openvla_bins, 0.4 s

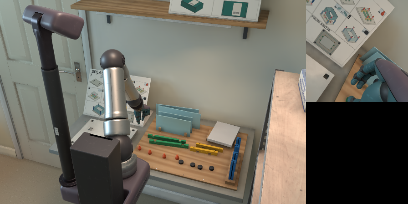R -73 102 1856, 1 85 53, 31 -51 81, 21, tips 15 28 124, 24 64 125, 6 64 126, -10 40 66, -21 39 60. Base. Camera 1202, -1 -85 -53

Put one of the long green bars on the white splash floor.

203 163 133 127 127 127 48 127 127 129 128 129 128 128 130 129 128 128 128 128 128 128 128 128 128
